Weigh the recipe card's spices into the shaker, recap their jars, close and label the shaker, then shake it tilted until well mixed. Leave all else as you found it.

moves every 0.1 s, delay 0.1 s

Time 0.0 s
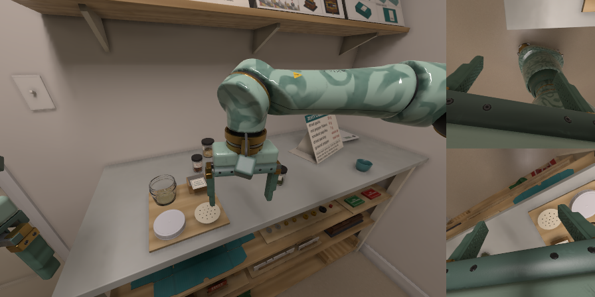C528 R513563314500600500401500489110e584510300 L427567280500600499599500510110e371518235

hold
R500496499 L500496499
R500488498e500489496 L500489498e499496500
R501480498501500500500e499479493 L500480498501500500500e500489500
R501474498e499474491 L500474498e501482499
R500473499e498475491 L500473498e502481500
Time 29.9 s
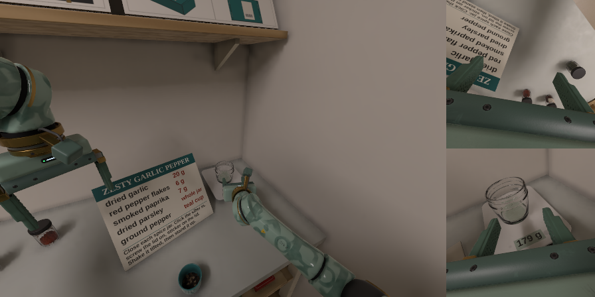C528 R517606384492534594600502508034e573604284 L432561309500600501439501421110e379530264

R524509510485513499465e495486516
R524508510485514499500e494484518
R523509510485514499500
R518507508488511500500
R510503503494505500500
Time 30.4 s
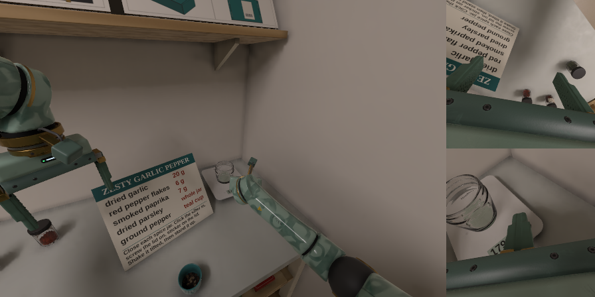C528 R529610389512557582599500485000e570596292 L432561309500600501439501421110e379530264

hold
hold
hold
R500501500
R500503501
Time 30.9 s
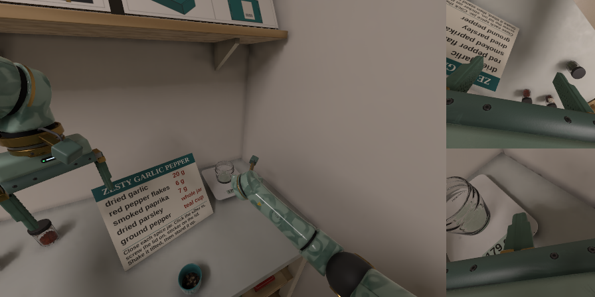C528 R529611389513558581599500484000e570596292 L432561309500600501439501421110e379530264

R500504501
R500505500
R500506500
R500505500
R500504500
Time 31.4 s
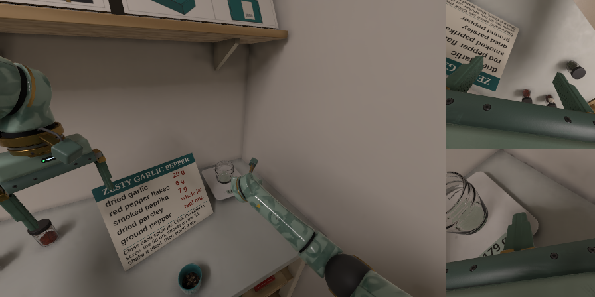C528 R529614389513558581599500484000e569597291 L432561309500600501439501421110e379530264

R500504499
R500504499
R500503499
R500502500
R501503500
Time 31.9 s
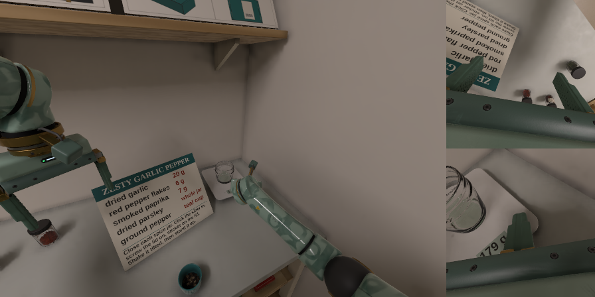C528 R529616389513558581599500484000e568598291 L432561309500600501439501421110e379530264

R501503499
R500503499
R500503500
R500503500
R500504499
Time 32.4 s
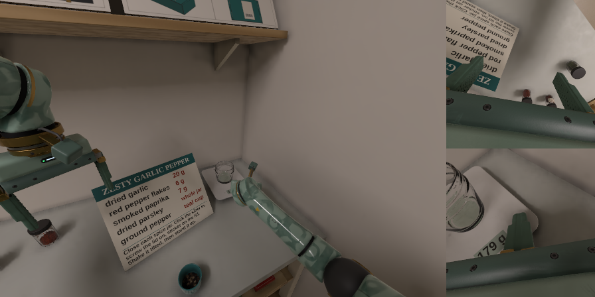C528 R529617390513558581599500484000e568598290 L432561309500600501439501421110e379530264

R500500500
hold
hold
R500500499
hold
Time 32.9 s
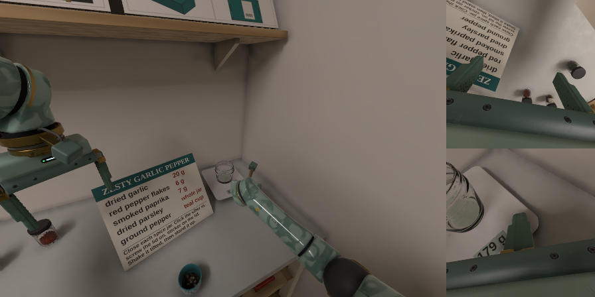C528 R529617390513558581599500484000e568598290 L432561309500600501439501421110e379530264

hold
R501492500
R501486500
R500488500
hold
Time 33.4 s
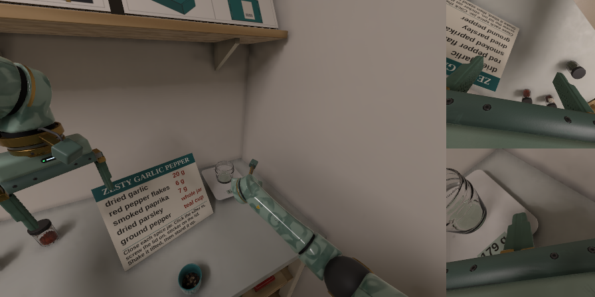C528 R529614389513558581599500484000e568597291 L432561309500600501439501421110e379530264

hold
hold
R500486495
R498472489500500500540
R494461482501499500540e509491507
R487459476502497500540e510492506
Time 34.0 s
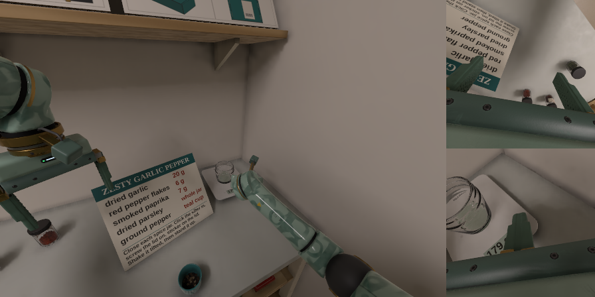C528 R528606386513558581599500484026e570596293 L432561309500600501439501421110e379530264

R479465470505493501540e508497501
R472473465507490501540
R468480461508489501516
R465484460508488501500
R464487459508487501500e498510492
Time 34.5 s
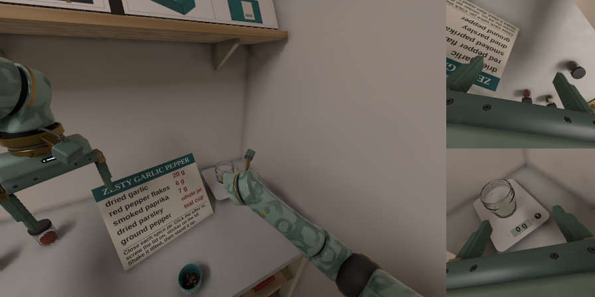C528 R516591369500548588600502499095e573598290 L432561309500600501439501421110e379530264

R463487458509487501500e497509492
R464487459509487501500e495509492
R464486459509487501500e492508492
R463487458509487501500e490508492
R464486459509487502500e488508492
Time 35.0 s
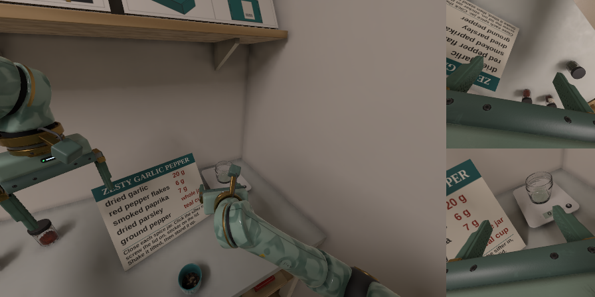C528 R496584348478534592597501523095e570602286 L432561309500600501439501421110e379530264

R469488465507489502500e489507493
R476490472506491501500e490504495
R486494483e495502498
R495499494501498500500
hold
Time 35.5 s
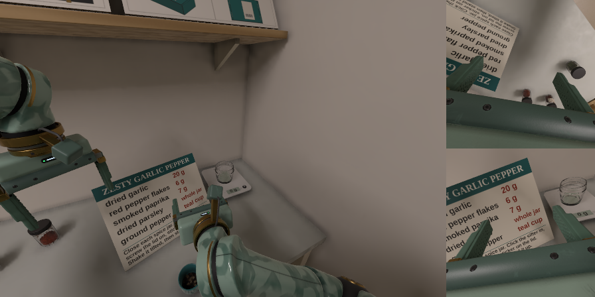C528 R484580334464524590593500537095e566604284 L432561309500600501439501421110e379530264

R501500500
L500502499500500500485
L500513499
L500526500
L500533500
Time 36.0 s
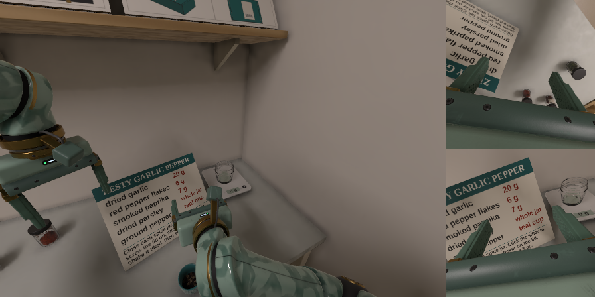C528 R484580334464524590593500537095e566604284 L432565309500600501439500421095e379534264

R500499500 L500531499
L500519499
hold
hold
hold
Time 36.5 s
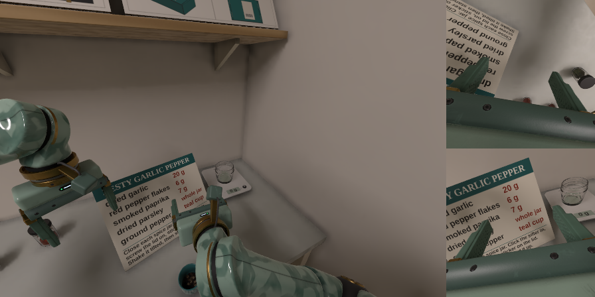C528 R484580334464524590593500537095e566604284 L432576309500600501438501421095e378539264

B500501500
L500500499 B498504499
B496508497
B494513495
B492518494
B490522492
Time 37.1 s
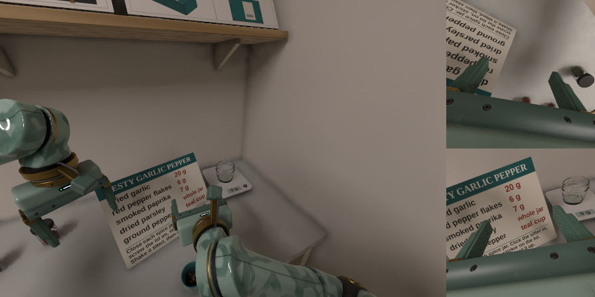C528 R484580334464524590593500537095e565604283 L432576309500600501438501421095e376539263

B488526491
B486530490
B484533488
B483537487
B482539486
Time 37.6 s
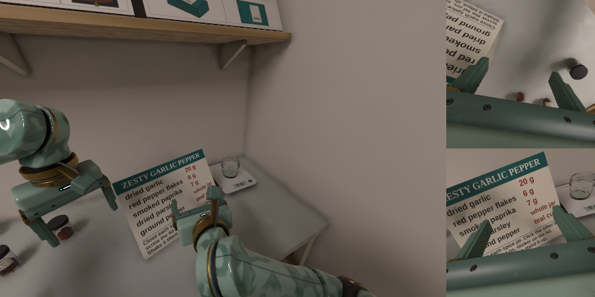C528 R484580334464524590593500537095e566604284 L432576309500600501438501421095e377539264

B481542485
B480544485
B479545485
B478547484
B479547483
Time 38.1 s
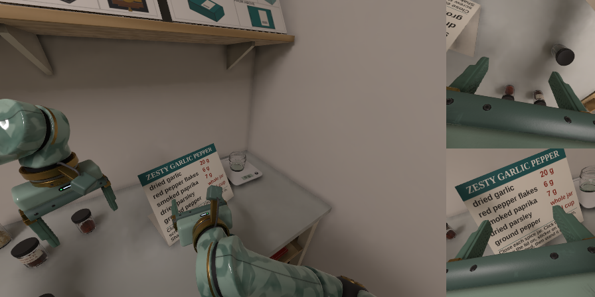C528 R484580334464524590593500537095e566604284 L432576309500600501438501421095e377539264

B478548483
B479547484
B479546484
B480545485
B480543485
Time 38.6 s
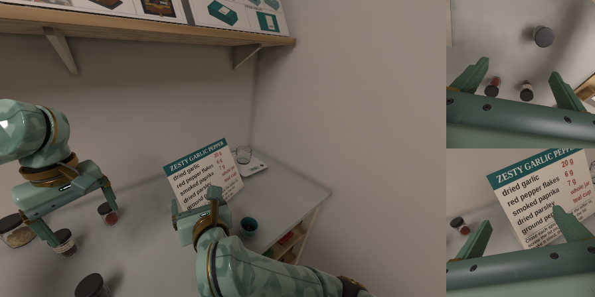C528 R484580334464524590593500537095e564604282 L432576309500600501438501421095e376539263

B481541486
B482539486
B484535487
B485533489
B486530490
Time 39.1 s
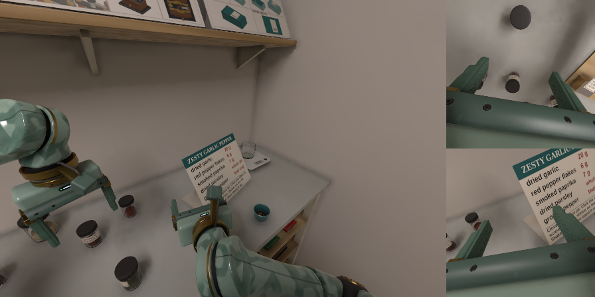C528 R484580334464524590593500537095e564604283 L432576309500600501438501421095e376539263

B488525491
B490521493
B492517494
B494512496
B497507497
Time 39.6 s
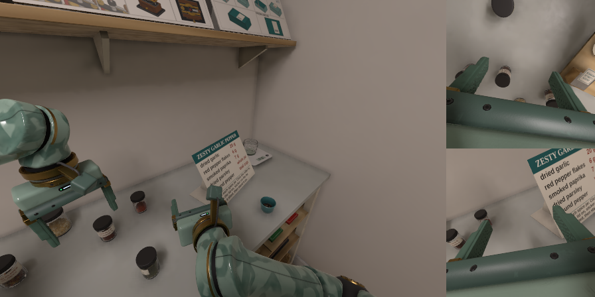C528 R484580334464524590593500537095e566604284 L432576309500600501438501421095e377539264

B499503499
hold
hold
hold
L484502501500493500500
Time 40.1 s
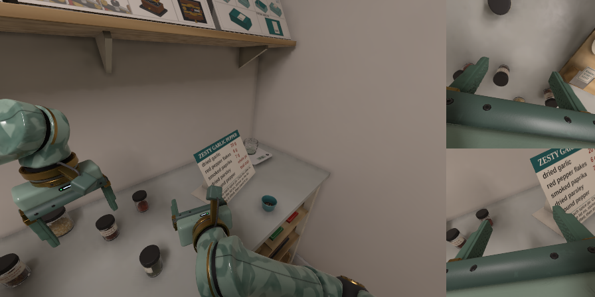C528 R484580334464524590593500537095e566604284 L432576309500600501438501421095e377539264

L467506505500487500500
L457509512500483500500
L455510519500481500500
L455511522499480501500
L455511523500480501500
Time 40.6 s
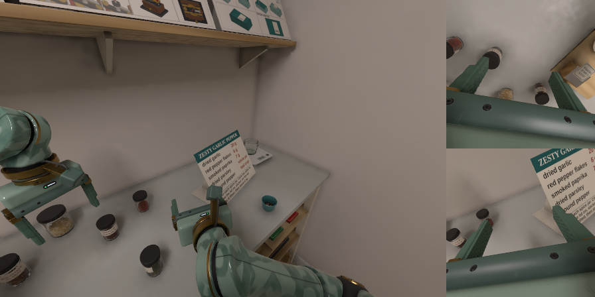C528 R484580334464524590593500537095e566604284 L414580316501600500462501408095e374542257

L456511522500481501500
L455511522500480501500
L455511523500480501500
L456511523501481501500
L456510523501481501500
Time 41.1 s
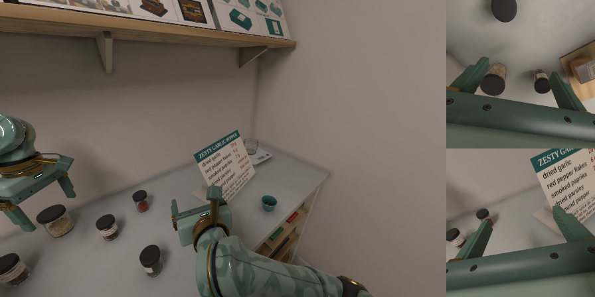C528 R484580334464524590593500537095e566604284 L393585328501600499493499400095e374544259

L456510522501480501500
L462509519501483501500
L470508516500486501500
L483504510500492501500
hold
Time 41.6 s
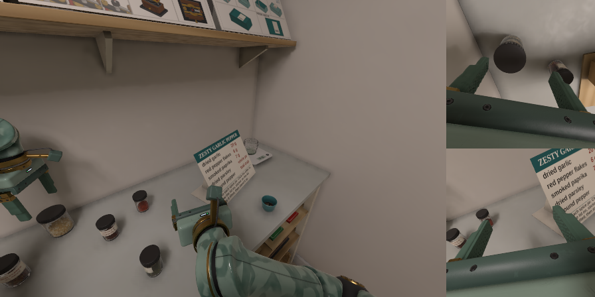C528 R484580334464524590593500537095e566604284 L372590339501600499525499403095e380546268

hold
hold
L498507503
L497515507
L497523508
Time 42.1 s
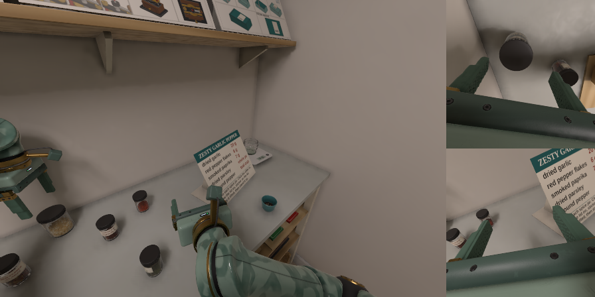C528 R484580334464524590593500537095e566604284 L370591341500600500527500404095e382546270

L498526505
L499525502
L499519500
L500510500
hold
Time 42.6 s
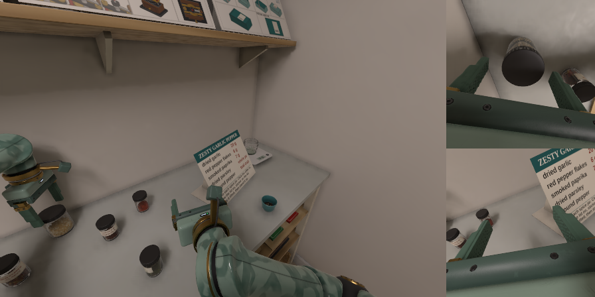C528 R484580334464524590593500537095e566604284 L369604343500600500527499404095e384552272

hold
L500500499500500500460
L500500499500500500460
L501500500500500500460
L501500500500500500490
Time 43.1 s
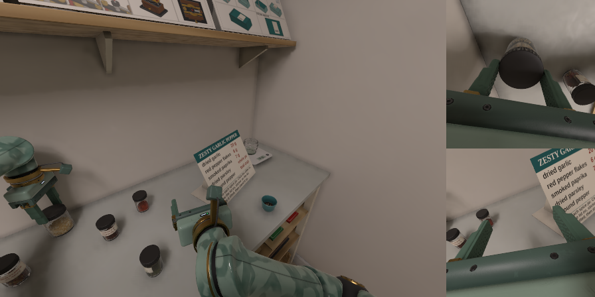C528 R484580334464524590593500537095e566604284 L369604344500600500527500404063e384552272

L500500500500500500490
L500500500500500500490
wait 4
R500500499 L501486499
R500500498 L501472499501499500500
R500499498 L503457497501497500500
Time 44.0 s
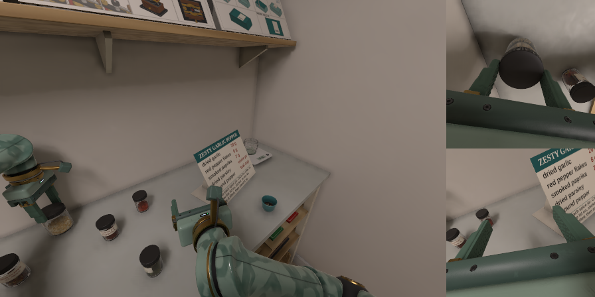C528 R484580334464524590593500537095e566604284 L369599343500600500528500404063e384550272

L505450495500496500500
L511447496500495500500
L517448498500495499500
L526454498500494500500
L535460499501494500500
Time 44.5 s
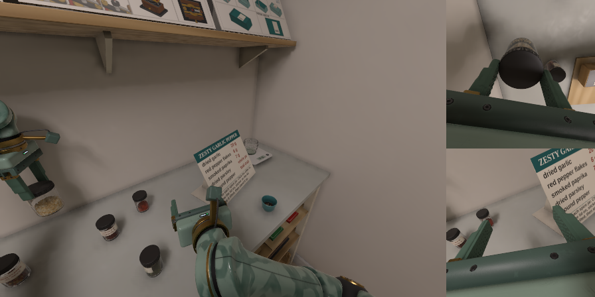C528 R484580334464524590593500537095e566604284 L376574341500600500536500407063e383538271

L544470501501494500500
L550479502500495499500
L554488503500495499500
L554494503500495500500
L555498503500495500500
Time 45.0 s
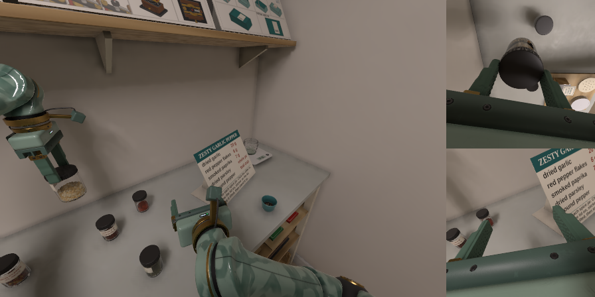C528 R484580334464524590593500537095e566604284 L399565341500600501545501410063e385533272

L555498503500496499500
L555499503500496499500
L555499503500496499500
L556498503501496500500
L554498503501496500500
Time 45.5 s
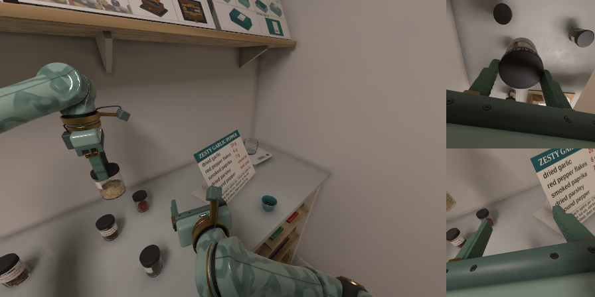C528 R484580334464524590593500537095e566604284 L427565342500600500552500414063e393529279

L554499503500496499500
L554499503500495499500
L554499503501495500500
L554498503501496500500
L554498502500496499500
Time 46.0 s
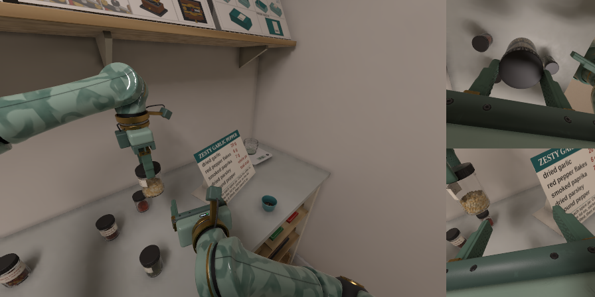C528 R484580334464524590593500537095e566604284 L456565344499600501559501419063e408525288

L552499502500496499500
L546499502501496500500
L537498502501497500500
L520498500
hold
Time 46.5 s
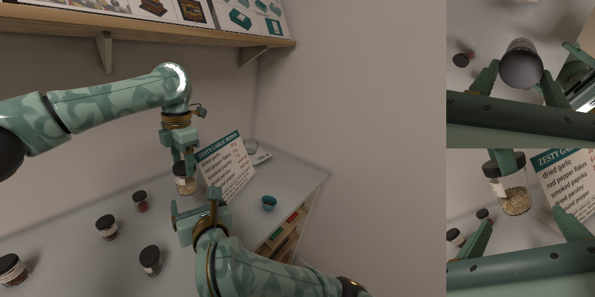C528 R484580334464524590593500537095e565604284 L479565345499600501564501423063e428522294

hold
L499499500
hold
hold
L500499499
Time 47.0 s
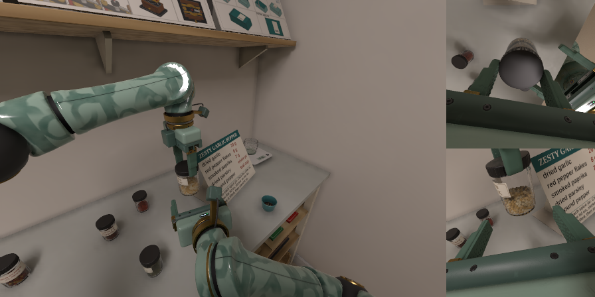C528 R484580334464524590593500537095e566604284 L479565345500600501564501423063e428522294

hold
R500500498
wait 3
B501499500
B503495501
B505489503
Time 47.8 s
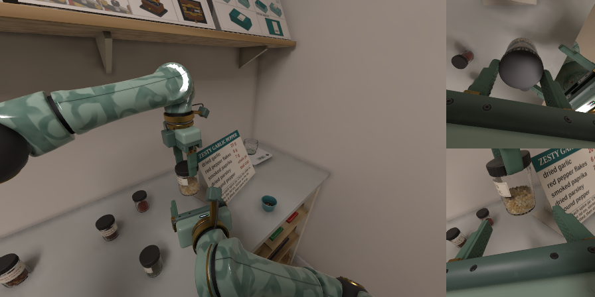C528 R484580333464524590593500537095e566605284 L479565345500600501564501423063e428522294

B508483504
B512478505
B514473507
B517467509
B520463509
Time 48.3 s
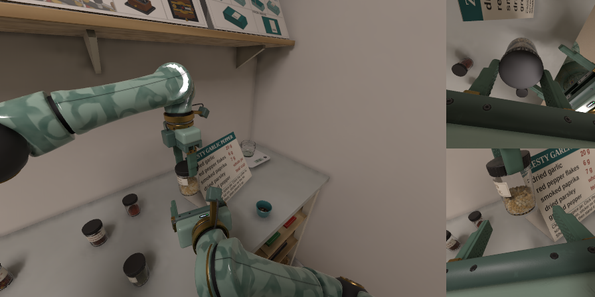C528 R484580333464524590593500537095e566605284 L479565345500600501564501423063e428522295

B521460510
B523456511
B524453512
B526451512
B526451512
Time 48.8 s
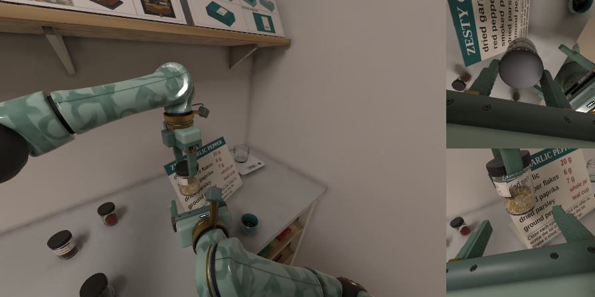C528 R484580333464524590593500537095e565605284 L479565345500600501564501423063e427522294

B527449512
B526449512
B526451512
B526452512
B524455511
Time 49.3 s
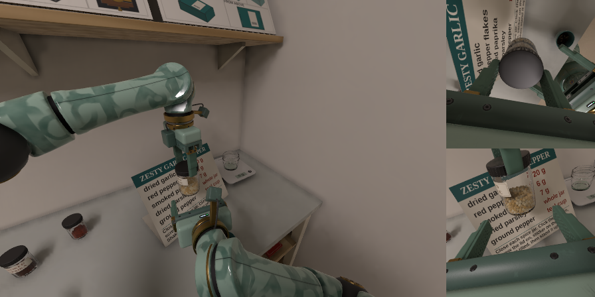C528 R484580333464524590593500537095e565605284 L479565345500600501564501423063e427522294

B522457511
B520461510
B518466509
R499499499501500500500 B516469507
B513475506
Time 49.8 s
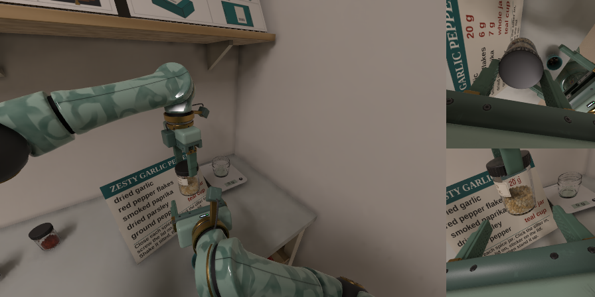C528 R484580333464524590593500537095e566605283 L479565345500600501564501423063e428522294

B510480505
B507486504
B504492502
hold
hold
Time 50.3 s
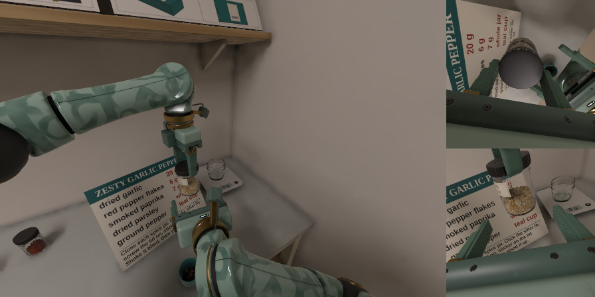C528 R484580333464524590593500537095e566605283 L479565345500600501564501423063e428522294

hold
hold
hold
L498498501500512500500
L497497502499526500500
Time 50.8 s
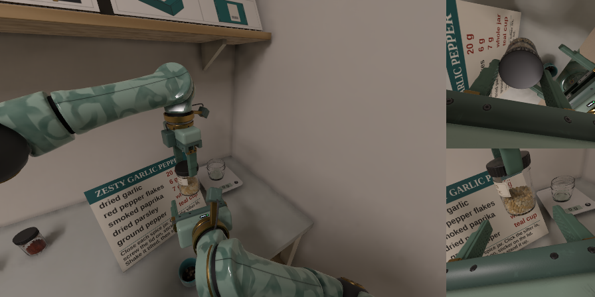C528 R484580333464524590593500537095e566605283 L479565345500600501562501422063e428522294

L497498502499537500500
L499499500500543500500
L500499499500547500500
L500500499500548500500
L500500499500548500500
